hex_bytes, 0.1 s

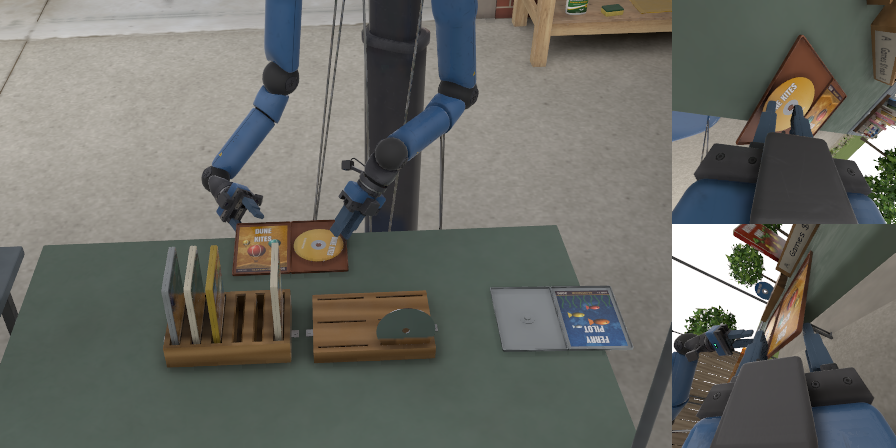R -239 1298 1621, 49 1 -87, -54 79 -30, 52. L -15 1258 1541, -53 81 -24, -70 -58 -41, 24. Base. Camera 1303, -1 63 78, 100 2 0

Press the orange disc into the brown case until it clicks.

8008008008008008007287EF84183D8DB817805BFC800800800
